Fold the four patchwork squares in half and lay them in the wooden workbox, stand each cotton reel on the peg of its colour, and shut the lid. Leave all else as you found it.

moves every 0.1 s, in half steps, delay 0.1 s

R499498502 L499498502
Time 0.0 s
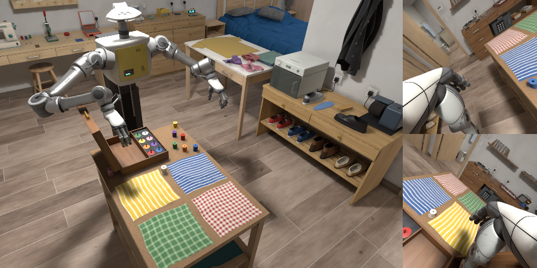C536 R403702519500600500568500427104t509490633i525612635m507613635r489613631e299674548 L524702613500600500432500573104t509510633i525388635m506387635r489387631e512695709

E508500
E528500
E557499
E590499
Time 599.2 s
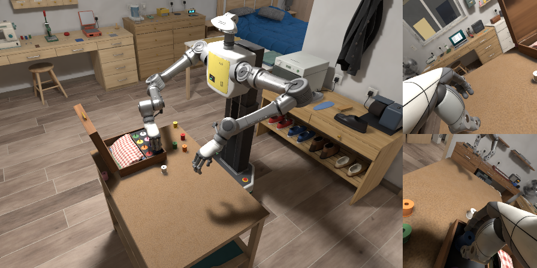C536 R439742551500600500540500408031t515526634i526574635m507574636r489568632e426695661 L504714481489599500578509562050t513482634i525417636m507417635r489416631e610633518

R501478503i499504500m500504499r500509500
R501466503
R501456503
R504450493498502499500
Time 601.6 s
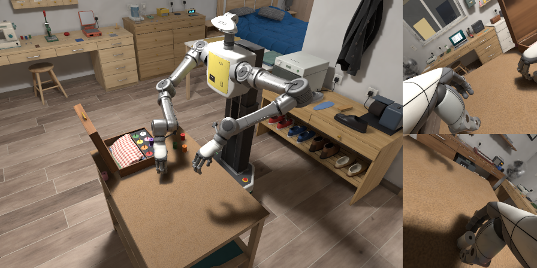C536 R452754519500600500511500401045t514520634i525581635m507582635r489582632e447691631 L504714481489599500578509562050t513482634i525417636m507417635r489416631e610633518

hold
hold
hold
R501496506
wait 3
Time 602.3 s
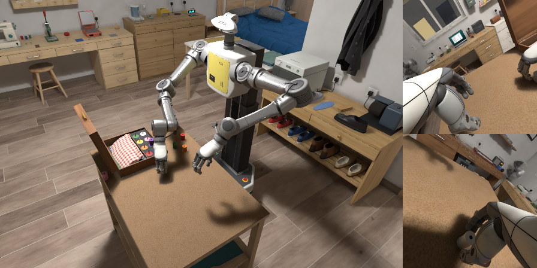C536 R452754519500600500511500401045t514520634i525581635m507582635r489582632e447691632 L504714481489599500578509562050t513482634i525417636m507417635r489416631e610633518

Rt500503500i500497500m499497500r500496500
Rt501505500i500495500m499496500r500494500
Rm500496500
Rt501504500i500495500m500496500r500494500
Rt500503500i500495500m500496500r500494500
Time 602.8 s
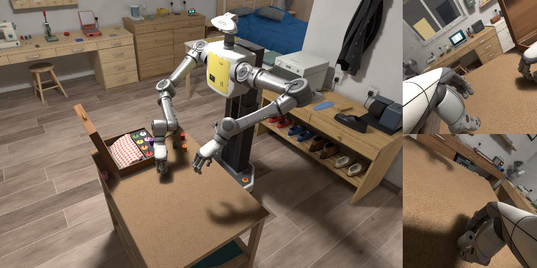C536 R452754519500600500511500401037t514524634i525576635m506578635r489577632e447691632 L504714481489599500578509562050t513482634i525417636m507417635r489416631e610633518

Rt500503500i500495500m500496500r500494500
Rt500503500i500495500m500496500r500494500
Rt501503500i500495500m500496500r500494500
Rt501504500i500495500m500496500r500494500
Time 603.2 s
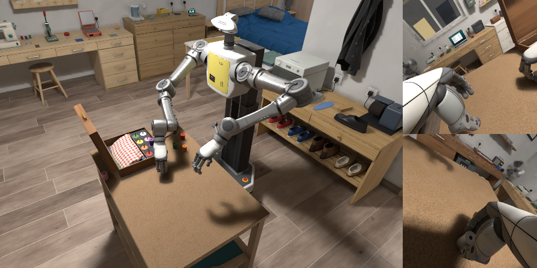C536 R452754519500600500511500401029t515527634i525571635m506574635r489570632e447691632 L504714481489599500578509562050t513482634i525417636m507417635r489416631e610633518

Rt500499500i500500499m500496500r500494500
Rm500496500r500494500
Rt500504499i500497499m500501500r500500499
Rt501511498i500493499m500500499
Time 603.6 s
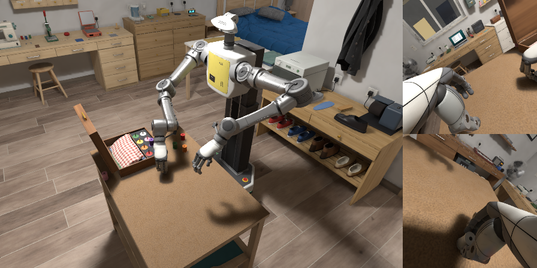C536 R452754519500600500511500401026t515527634i525569635m506569635r489562632e447691632 L504714481489599500578509562050t513482634i525417636m507417635r489416631e610633518

Rt501511498
Rt501509498m500498499
Rt501510498i499494498m500497499
Rt501510498
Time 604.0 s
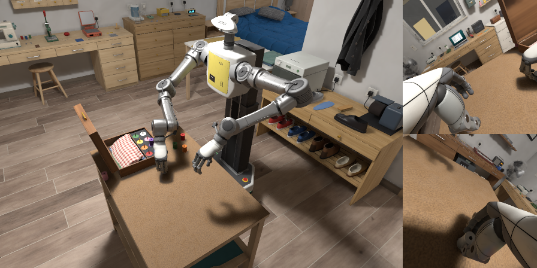C536 R452754519500600500511500401023t515529634i526568635m506571635r489564631e447691632 L504714481489599500578509562050t513482634i525417636m507417635r489416631e610633518

Rt501509498
Rt501510498i499493499
R501492503
R501482503
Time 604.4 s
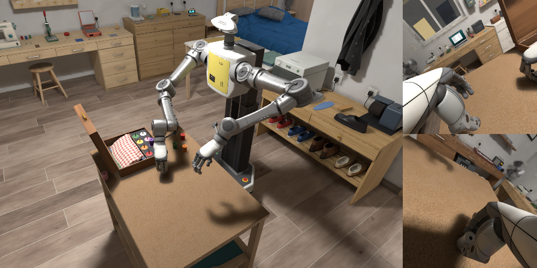C536 R452754519500600500511500401023t515529634i525567635m506570635r489564631e447691632 L504714481489599500578509562050t513482634i525417636m507417635r489416631e610633518

R501468503500502500500t501511497i498492497
R502454504t501511497
R500442507t501511497
R498432511500498500500t501511498
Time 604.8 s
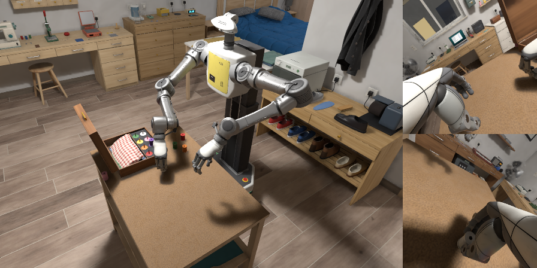C536 R452748519500600500510500400023t515530634i525567635m506570635r489564631e445689632 L504714481489599500578509562050t513482634i525417636m507417635r489416631e610633518

R492426519
R488428528500496500500t501512497i499491497m500497499
R480436540500494500500t501514496e457470529
R475448551500492500500t501514496e453474538
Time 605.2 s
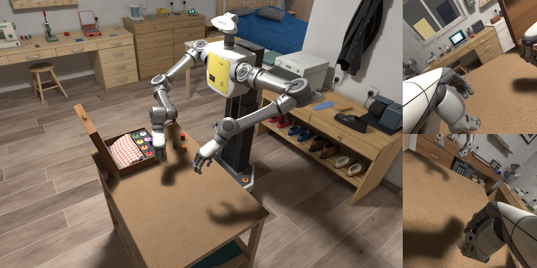C536 R451736521500600500510500401023t515530634i525567635m506570635r489564631e438684636 L504714481489599500578509562050t513482634i525417636m507417635r489416631e610633518

R471462560500492500500t501513496
R468472565501490498500t501513497i499490497m500496499
R465480570501490498500t501513497
R465486570501490498500t501513497
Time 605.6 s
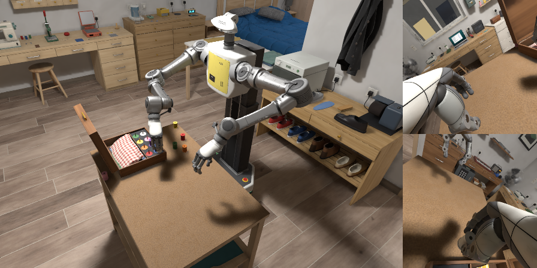C536 R445726534499600499517499401022t515530634i525567635m507570635r489564631e428680646 L504714481489599500578509562050t513482634i525417636m507417635r489416631e610633518

R465494570501490498500t501513497
R462500571503490499500t501513497
R462500571503488499500t501513497
R462502571501488498500t501513497m500497499
